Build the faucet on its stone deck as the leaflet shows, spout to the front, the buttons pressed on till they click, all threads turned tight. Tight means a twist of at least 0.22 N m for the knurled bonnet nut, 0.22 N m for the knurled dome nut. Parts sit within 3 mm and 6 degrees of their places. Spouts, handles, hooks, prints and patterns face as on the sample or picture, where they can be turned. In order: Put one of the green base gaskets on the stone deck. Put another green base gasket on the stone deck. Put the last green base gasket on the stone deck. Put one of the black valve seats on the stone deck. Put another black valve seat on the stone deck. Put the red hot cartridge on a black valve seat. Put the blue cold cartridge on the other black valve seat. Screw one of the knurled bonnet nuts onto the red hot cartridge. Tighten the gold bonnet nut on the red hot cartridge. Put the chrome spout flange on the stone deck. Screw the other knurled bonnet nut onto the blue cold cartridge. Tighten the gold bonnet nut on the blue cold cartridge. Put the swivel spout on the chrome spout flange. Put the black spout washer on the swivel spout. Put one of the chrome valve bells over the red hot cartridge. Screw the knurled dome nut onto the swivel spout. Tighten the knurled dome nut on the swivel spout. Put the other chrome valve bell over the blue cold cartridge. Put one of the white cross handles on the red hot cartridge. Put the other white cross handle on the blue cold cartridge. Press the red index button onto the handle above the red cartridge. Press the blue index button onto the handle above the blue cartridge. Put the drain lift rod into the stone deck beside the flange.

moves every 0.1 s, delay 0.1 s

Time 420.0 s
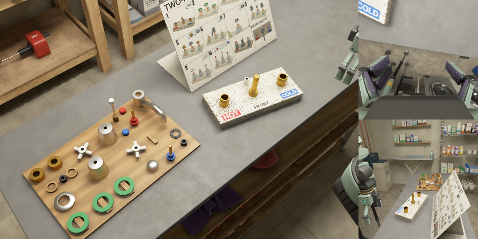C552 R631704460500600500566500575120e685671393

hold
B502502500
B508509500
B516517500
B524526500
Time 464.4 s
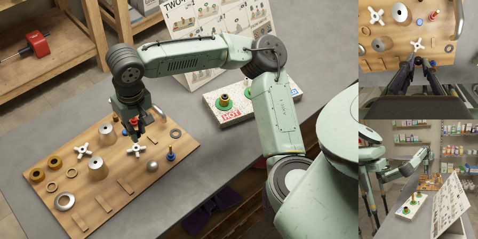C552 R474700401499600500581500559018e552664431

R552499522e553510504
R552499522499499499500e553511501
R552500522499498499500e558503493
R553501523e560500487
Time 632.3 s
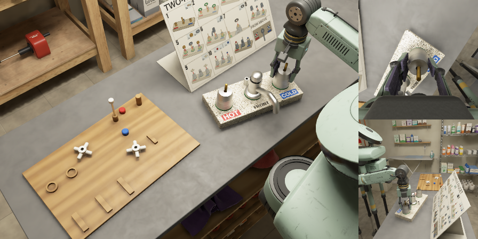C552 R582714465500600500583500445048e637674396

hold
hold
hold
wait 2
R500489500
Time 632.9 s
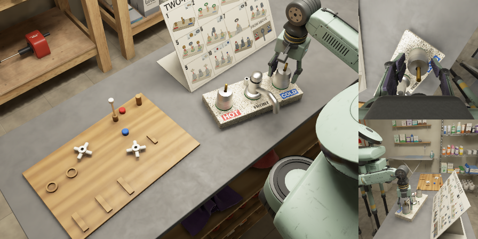C552 R582714465500600500583500445061e637674396

R499478499
R496465497
R489459494
R476462488e487485508
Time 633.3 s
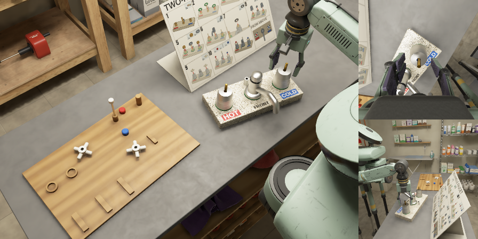C552 R581703464500600500583500445061e635670397

R464471481500500500503e486490512
R456483477e486497516
R453491475500499500500
R451498474499499500500e483499519
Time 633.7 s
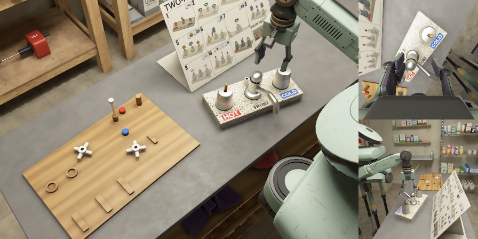C552 R565692456500600501583500445064e630666401

R452501475e482498519
R452505475e480500521
R452506474e478498520
R452508474500499501500e475500521
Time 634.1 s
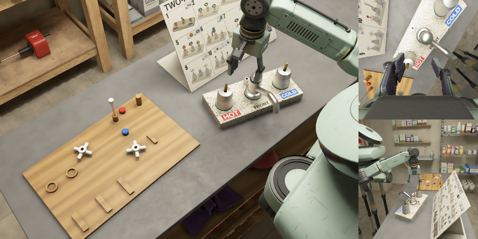C552 R541694443501600500584500445064e619664411

R453509475e473500521
R452511475e469501523
R451512475e466499522
R452513475e463502522
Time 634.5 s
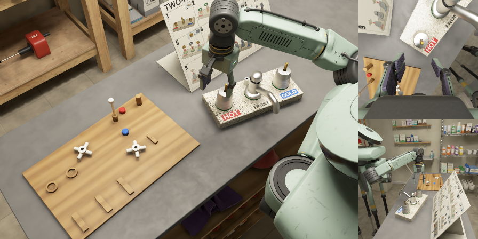C552 R521698433500600500584500446064e606664421

R454513476500499500500
R454514476
R453515475
R453516475
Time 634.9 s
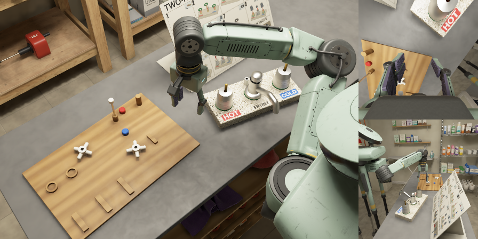C552 R503703424501600500585499447064e593663426

R454516476e455505513
R454517476499499501500e452513514
R454518476e451510509
R456519477
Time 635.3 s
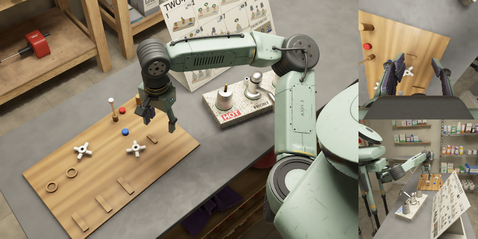C552 R484710413501600500585499447064e573664432

R459518479
R469516484
R479512490
R490506495
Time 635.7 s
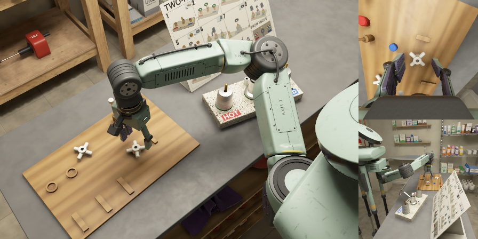C552 R468718405501600500585499448064e554666432

hold
hold
hold
R501508501
